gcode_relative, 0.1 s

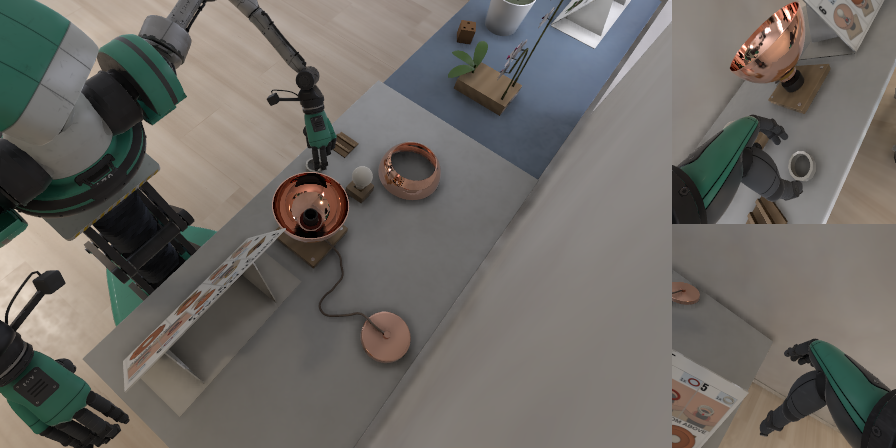R 500 -264 375, 1 1 -100, 100 0 1, 96, tips 15 -12 123, 21 106 124, 4 106 125, -13 107 122, -28 104 102. L 325 466 66, 0 0 -100, -86 51 0, 66, tips 15 -6 124, 24 -87 125, 6 -87 125, -10 -40 66, -21 -39 60. Base. Camera 790 -115 1100, -24 39 -89, 78 63 6

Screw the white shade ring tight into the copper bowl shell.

T2 G91 G1 X-0.4 Y1.0 Z-7.5 A0.0 B0.0 C0.0 S59.4
T2 M100 (thumb) 0.0 -5.0 0.0
T2 M100 (index) 0.0 2.0 0.0
T2 M100 (middle) 0.0 2.0 0.0
